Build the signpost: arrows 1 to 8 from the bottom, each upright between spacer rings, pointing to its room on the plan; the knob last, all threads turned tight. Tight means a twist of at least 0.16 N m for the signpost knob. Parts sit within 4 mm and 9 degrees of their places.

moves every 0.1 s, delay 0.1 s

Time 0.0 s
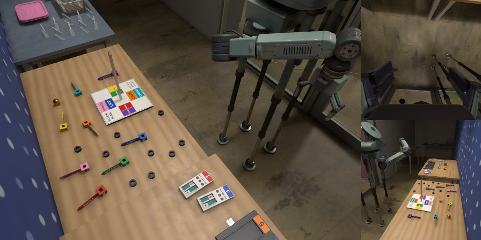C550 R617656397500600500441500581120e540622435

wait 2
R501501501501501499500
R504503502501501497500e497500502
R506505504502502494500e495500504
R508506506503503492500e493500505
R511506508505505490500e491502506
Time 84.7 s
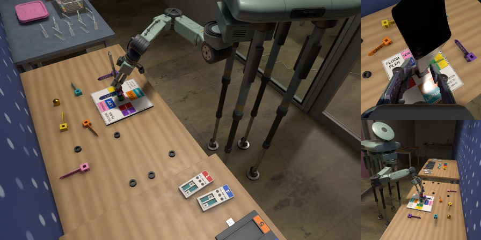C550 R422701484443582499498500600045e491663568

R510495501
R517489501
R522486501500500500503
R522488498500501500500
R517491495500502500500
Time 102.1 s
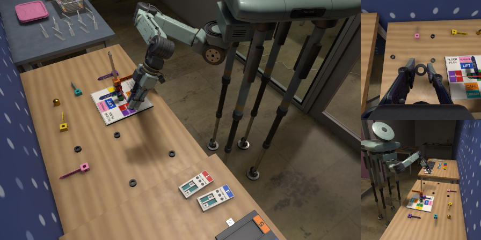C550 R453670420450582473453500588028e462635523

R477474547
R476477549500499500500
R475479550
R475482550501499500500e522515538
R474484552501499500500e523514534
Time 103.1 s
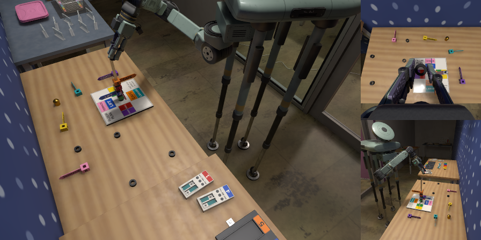C550 R429649471451582470448500586028e484649561

R486498528
R490499518
R494500509
R497501504
hold
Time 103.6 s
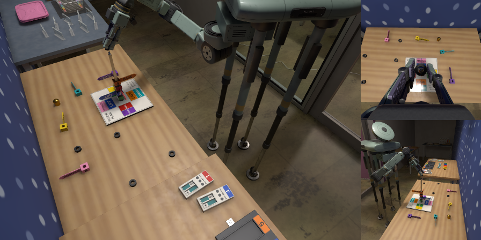C550 R422648484451582470448500585028e488653565

hold
R500500500
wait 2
R499504500
R499509500
R500513500
R501513500
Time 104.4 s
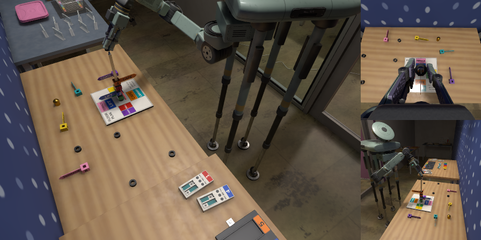C550 R422650485451582470448500586028e488654565

R500513500
R500513500e503507503
R500513500e504505503
R500515500
R499523500
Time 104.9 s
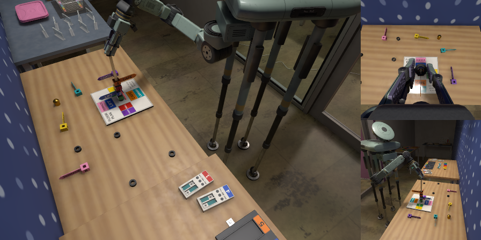C550 R422656485451582470448500586028e489658567

R500530500
R500541500
R500548500e511531505
R500550500e514531506
R500548500
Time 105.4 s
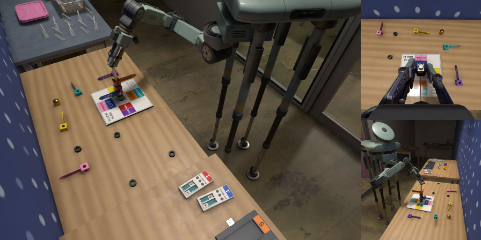C550 R422676485451582470448500586028e494673569

R500541500
R500528500
R500518500
R500509500500500499517
R500504501
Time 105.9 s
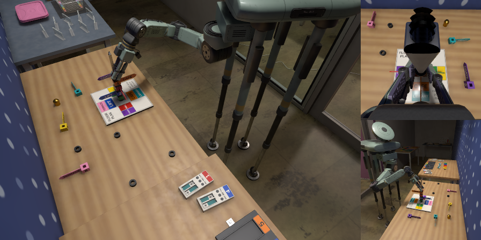C550 R422691485451582470448500586028e498683570

hold
hold
R500500500
hold
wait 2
R504497502
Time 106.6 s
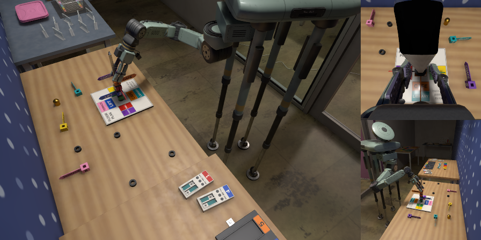C550 R422693485451582470448500586045e498683569

R509494505
R516489510
R520487513500500500503
R518488516e518495511
R513491520
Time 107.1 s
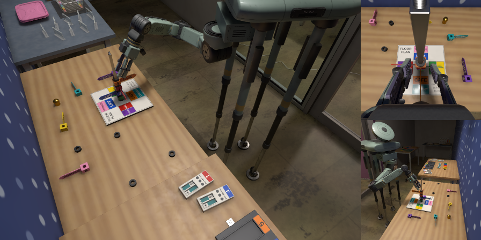C550 R429688489451582470448500586047e502683572

R505496530500499500500
R498502540
R491509548500499500500
R485515552500499500500e528514505
R478524547
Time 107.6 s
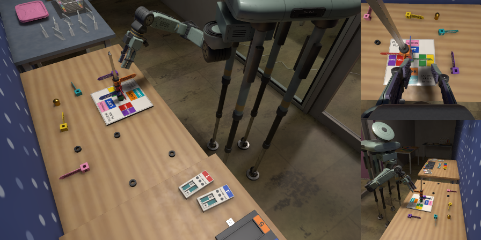C550 R429689508451582469447500585048e515686576

R473531539
R470537533
R469539531
R469540531e499513494
R471539531501501500500e497510495
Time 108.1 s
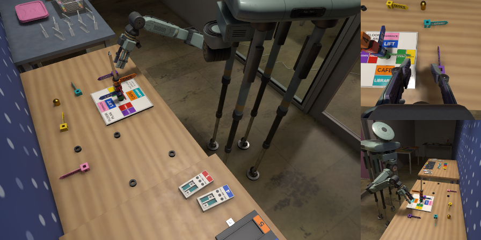C550 R415706527452582469446501584048e521696575

R474535530e496508495
R479529524e496508495
R485521518
R490514512
R495507505
